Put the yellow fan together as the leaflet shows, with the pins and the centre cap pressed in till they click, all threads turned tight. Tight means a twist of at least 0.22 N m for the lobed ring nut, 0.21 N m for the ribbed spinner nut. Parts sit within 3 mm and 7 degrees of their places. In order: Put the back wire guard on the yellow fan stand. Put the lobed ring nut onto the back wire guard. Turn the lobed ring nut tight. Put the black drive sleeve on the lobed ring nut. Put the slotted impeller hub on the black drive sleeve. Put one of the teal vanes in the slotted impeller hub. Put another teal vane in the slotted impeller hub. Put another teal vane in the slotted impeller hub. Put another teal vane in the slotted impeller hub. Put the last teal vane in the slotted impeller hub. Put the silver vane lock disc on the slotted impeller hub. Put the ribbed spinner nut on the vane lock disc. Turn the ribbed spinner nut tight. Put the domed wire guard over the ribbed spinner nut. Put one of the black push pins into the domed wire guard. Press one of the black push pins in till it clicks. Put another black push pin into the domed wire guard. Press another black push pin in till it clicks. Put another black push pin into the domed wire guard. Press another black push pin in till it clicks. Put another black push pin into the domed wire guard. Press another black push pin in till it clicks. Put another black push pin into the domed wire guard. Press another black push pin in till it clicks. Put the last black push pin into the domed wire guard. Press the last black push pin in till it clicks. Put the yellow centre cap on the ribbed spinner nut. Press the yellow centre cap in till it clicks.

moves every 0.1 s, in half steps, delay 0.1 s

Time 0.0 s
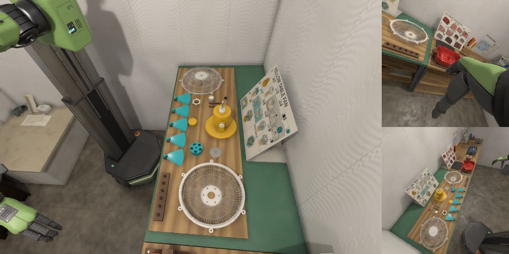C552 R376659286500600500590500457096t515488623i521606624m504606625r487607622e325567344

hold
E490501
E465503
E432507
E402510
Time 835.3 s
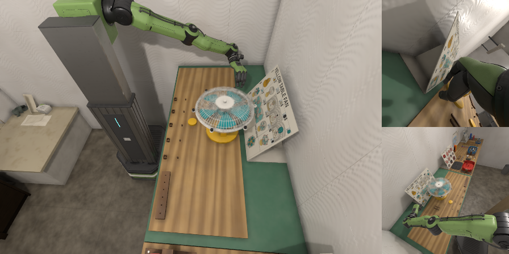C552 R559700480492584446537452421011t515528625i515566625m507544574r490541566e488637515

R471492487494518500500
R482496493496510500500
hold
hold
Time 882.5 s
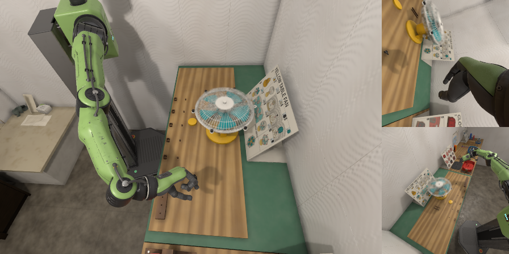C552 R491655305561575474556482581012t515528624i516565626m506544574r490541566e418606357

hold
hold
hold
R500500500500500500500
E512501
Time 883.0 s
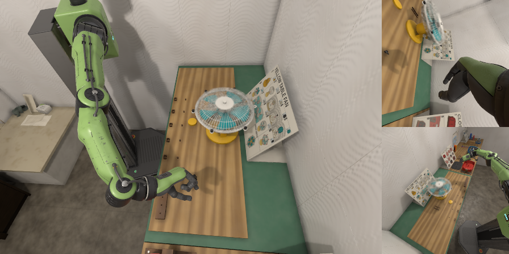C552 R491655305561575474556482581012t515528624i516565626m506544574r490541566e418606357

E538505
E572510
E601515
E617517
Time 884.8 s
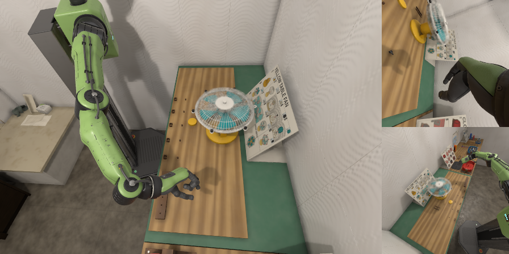C552 R493664309560576473556485582012t515528624i516565626m506544574r490541566e416608357

R506586552494496506500
R503582555494496506500
R498580558494498506500
R493578563497498506500
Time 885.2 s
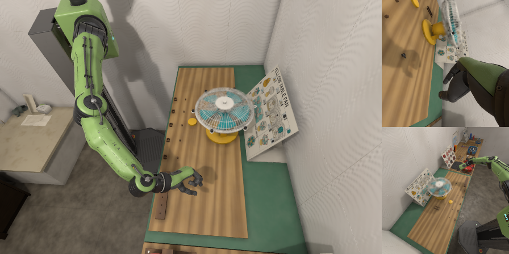C552 R495680317558577472554490583012t515528624i516565626m506544574r490541566e413613357

R491576567497496506500
R487572569497496506500
R482568571494496506500
R479558573494496506500
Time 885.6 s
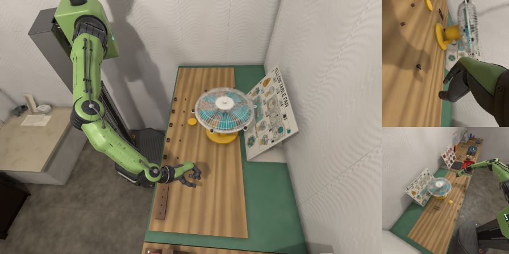C552 R493697331555578471553495585012t515528624i516565626m506544574r490541566e408617357

R477550570496496505500
R481538554497498504500
R486524537499498503500
R494510519
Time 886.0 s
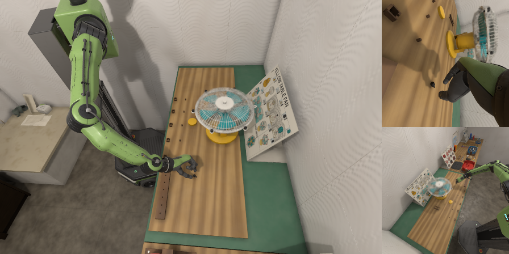C552 R488710347553579469551500586012t515528624i516565626m506544574r490541566e403620357

hold
hold
hold
R502504499499502498500
R504510498497506495500
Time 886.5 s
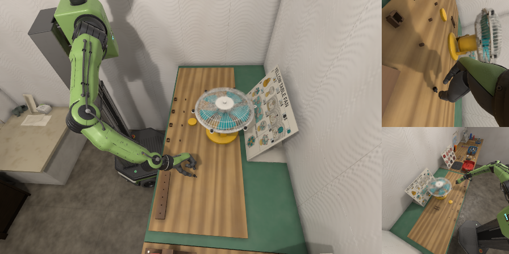C552 R487711349553579469550501587012t515528624i516565626m506544574r490541566e403621357

R505518497495508491500
R507522496494510489500
R508520498494508489500
R506518499495506491500
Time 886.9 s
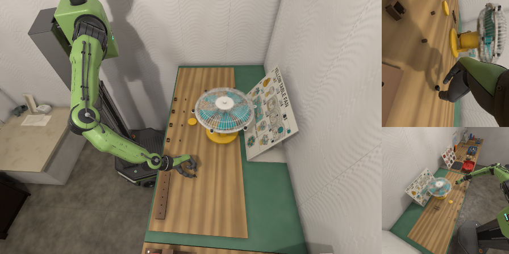C552 R488714348555576464554500584012t515528624i516565626m506544574r490541566e400627359

R503514501494502494500
R501512502495500496500
R500510500498500496500
R500508500499500498500
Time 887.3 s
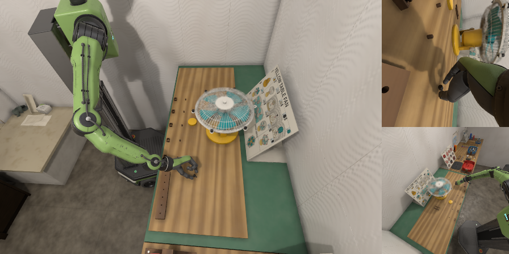C552 R489717348558571460557500582012t515528624i516565626m506544574r490541566e398633362

hold
hold
hold
hold
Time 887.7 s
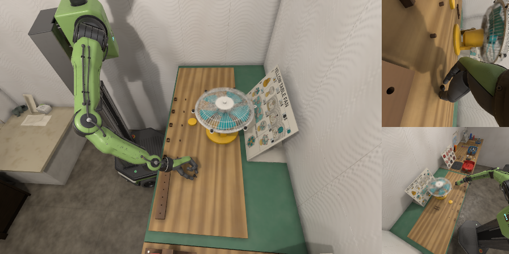C552 R489718348559570459557500582012t515528624i516565626m506544574r490541566e398634362

R498498501504500498500t500505500i500494500
R499496498508500498500
Rt500505500i500493500
Rt500504500i501493500
Rt500504500i501493500
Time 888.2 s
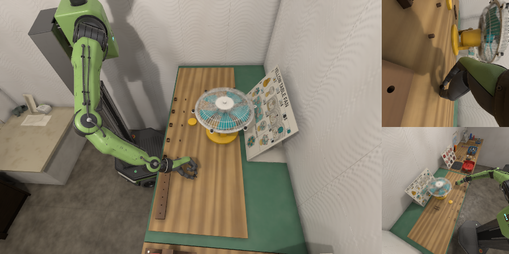C552 R489718348559571462557497582005t515532624i516560626m506544574r490541566e398634362

Rt500504500
Rt501503499i501494498
Rt501508497i501490496m500500497r500500498
R500500500t501510496i501489495r500500497
